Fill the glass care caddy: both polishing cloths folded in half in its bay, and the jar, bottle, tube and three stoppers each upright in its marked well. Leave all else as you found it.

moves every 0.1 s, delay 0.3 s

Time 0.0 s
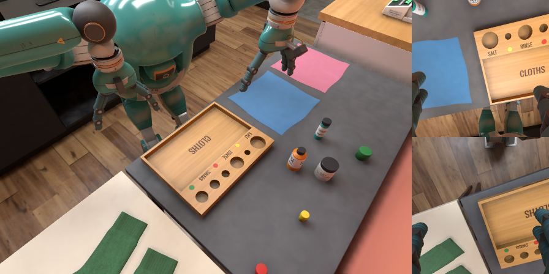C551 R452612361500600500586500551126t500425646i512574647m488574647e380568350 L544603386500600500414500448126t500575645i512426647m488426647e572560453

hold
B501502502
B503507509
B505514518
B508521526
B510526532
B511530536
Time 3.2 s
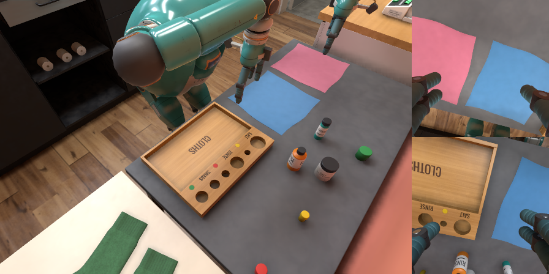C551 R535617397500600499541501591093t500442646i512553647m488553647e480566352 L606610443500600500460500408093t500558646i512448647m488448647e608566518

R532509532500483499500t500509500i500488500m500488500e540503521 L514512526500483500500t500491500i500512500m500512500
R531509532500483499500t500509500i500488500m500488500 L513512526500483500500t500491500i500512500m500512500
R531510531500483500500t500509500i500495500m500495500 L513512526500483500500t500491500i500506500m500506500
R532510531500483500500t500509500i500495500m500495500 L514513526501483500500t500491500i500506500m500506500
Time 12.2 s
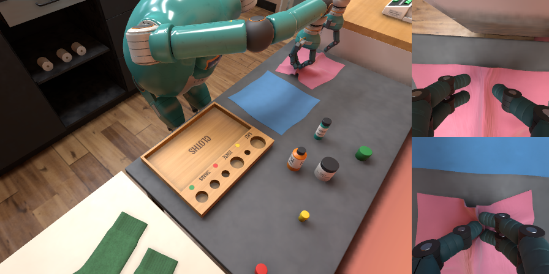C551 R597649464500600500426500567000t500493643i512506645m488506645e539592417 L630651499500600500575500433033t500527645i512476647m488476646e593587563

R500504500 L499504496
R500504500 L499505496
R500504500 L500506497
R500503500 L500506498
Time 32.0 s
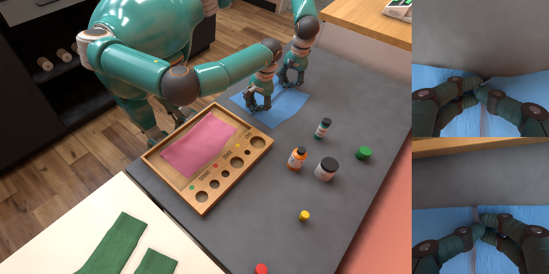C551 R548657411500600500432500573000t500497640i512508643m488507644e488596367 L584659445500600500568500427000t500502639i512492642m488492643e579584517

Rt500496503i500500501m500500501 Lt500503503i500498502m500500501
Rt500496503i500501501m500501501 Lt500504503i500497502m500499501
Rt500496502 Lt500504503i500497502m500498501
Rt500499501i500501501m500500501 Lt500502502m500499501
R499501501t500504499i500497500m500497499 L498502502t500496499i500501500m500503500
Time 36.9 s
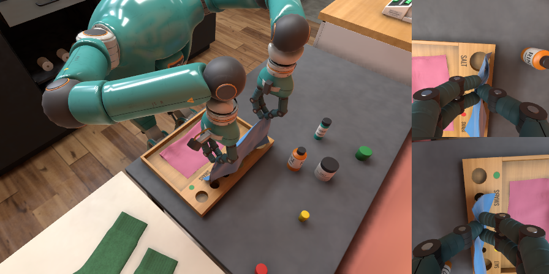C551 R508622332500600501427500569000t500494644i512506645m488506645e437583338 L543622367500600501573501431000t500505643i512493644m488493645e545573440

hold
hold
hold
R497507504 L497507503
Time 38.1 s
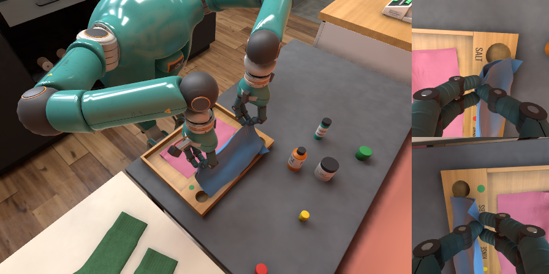C551 R497633340500600499427501569000t500494644i512506645m488506645e423587336 L531633374500600500573500431000t500505643i512493644m488493645e551573446

R477517522e479498503 L478518521
R478517521501500500500 L479518520
R479518520 L479518520
R480518519 L480517519
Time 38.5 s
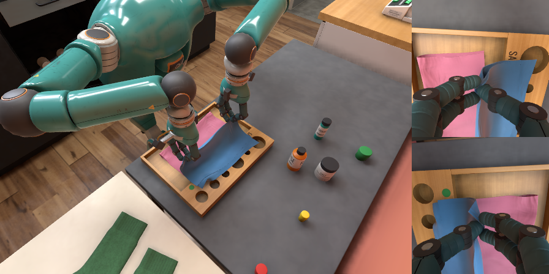C551 R486641349500600499427501569000t500494644i512506645m488506645e413587337 L521641384500600500573500432000t500505643i512493644m488493645e555573449

R482515518 L481515518
R484511515 L484512515
R488508512 L488508512
R493505507 L493504507
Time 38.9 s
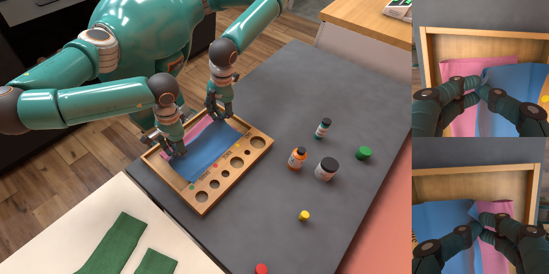C551 R477648358500600499427500569000t500494644i512506645m488506645e405588338 L512649392500600500573500432000t500505643i512493644m488493645e556573450

R498501502501500500500
hold
hold
R499500500m500494498 L499500501t500492497i500504499m500506498
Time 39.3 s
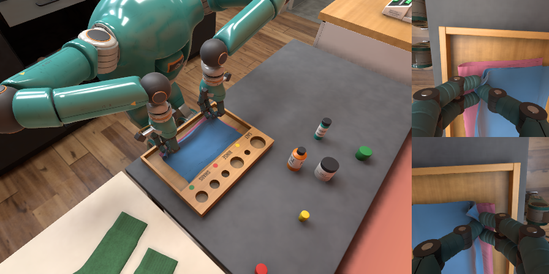C551 R474651361500600500427500569000t500494644i512506645m488506645e403588339 L508651396500600500573500432000t500505643i512493644m488493645e556573450

R498499501t500503498i500499499m500498499 L498499502499500500500t500498498i500500499m500502499
R498499502t500493501i500507501m500507501 L498499502t500508501i500493501m500494501
R498499502t500486501i500513501m500514501 L498499502t500515502i500488502m500488502
R499499501t500485502i500513502m500515502 Lt500516503i500488503m500487502
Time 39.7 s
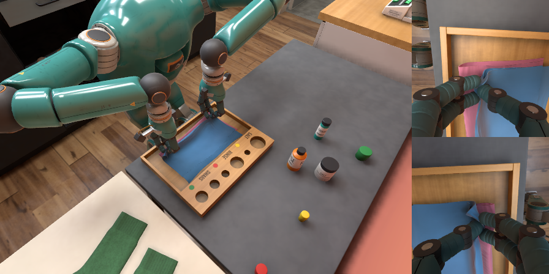C551 R473651361500600500427500569000t500494644i512506645m488506645e402587339 L508651396500600500573500432000t500505643i512492645m488492645e556573450

Rt500490501i500509501m500510501 L499499500t500510501i500492501m500491501
Lm500496500
Rt500499500m500501500 Lt500501500i500499500m500499500
hold
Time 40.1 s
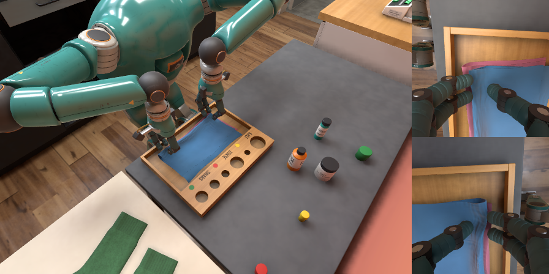C551 R473650362500600500427500569022t500480645i512518647m488519647e402587339 L507650397500600500573500432022t500520646i512481647m488481647e556573450

R500495500 L500495500
R500488500 L500488500
R500478500 L500478500e497486505
R500469500 L500469501
R500465500 L500465500
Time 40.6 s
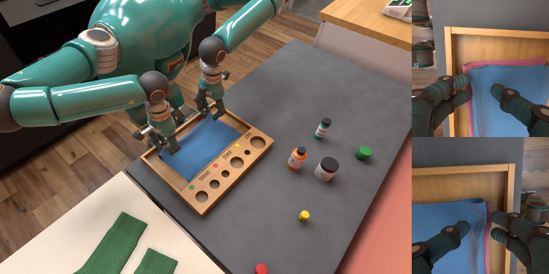C551 R473649362500600500427500569024t500479645i512520647m488520647e402587339 L507649397500600500573500432024t500521646i512480647m488480647e556572451

R500465500 L501465500
R501472499 L501471500
R501481500 L500480500
R500490500 L500490500
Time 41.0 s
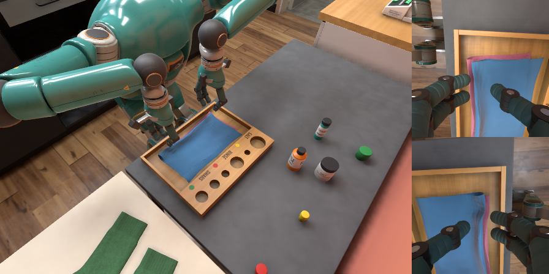C551 R473635362500600500427500569024t500479645i512520647m488520647e402583340 L507635397500600499573500432024t500521646i512480647m488480647e554564454

R500496500
hold
hold
B503500500
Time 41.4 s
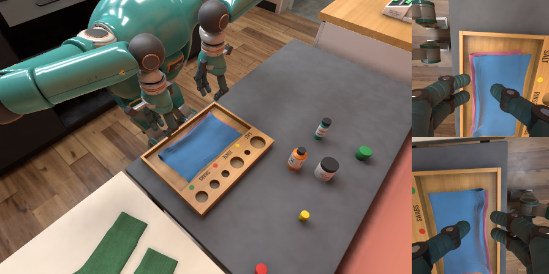C551 R473627362500600500427500569024t500479645i512520647m488520647e402582340 L508628397500600500573500432024t500521646i512480647m488480647e554562455

B512497500
B525493499
B539490499
B550488499
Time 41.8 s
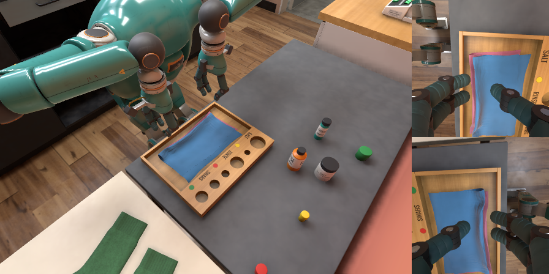C551 R474627361500600500427500569024t500479645i512520647m488520647e404582339 L508627396500600499573499432024t500521646i512480647m488480647e555562453

B554486499
B554486498
B550487498
B541490499
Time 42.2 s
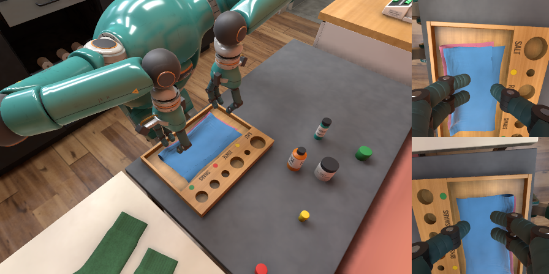C551 R485628343500600500428500569024t500479645i512520647m488520647e415582321 L520628378500600499573500431024t500521646i512480647m488480647e566562436

B528493500
B513497500
hold
hold
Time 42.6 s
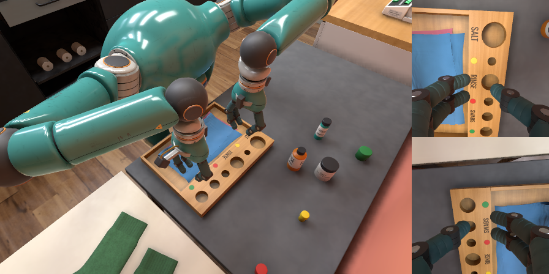C551 R496628326500600501428499569024t500479645i512520647m488520647e425582306 L531628361500600500572500431024t500521646i512480647m488480647e577562419

hold
hold
hold
hold
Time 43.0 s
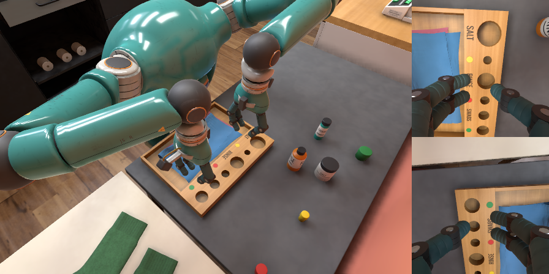C551 R495627327500600500428500569024t500479645i512520647m488520647e425582305 L530628361500600500572500431024t500521646i512480647m488480647e577562419

R508501499t500498500i500502500m500502500 L503495504
R518504496t500491500i500509500m500509500 L509491508
R531507493 L518492517
R541508491 L527495526
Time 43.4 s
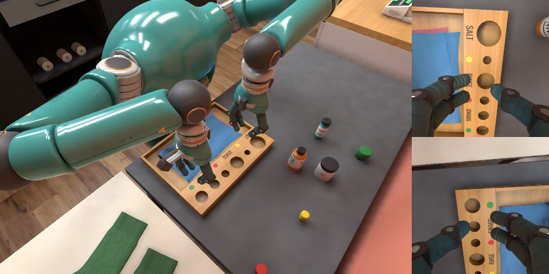C551 R497628326500600500428500569025t500479645i512520647m488520647e427582305 L531627362500600500572500431024t500521646i512480647m488480647e578562420

R547509490 L533498532
R549510489e545508496 L535500534500499500500
R550510489e546505500 L535501535
R549510489 L535501534
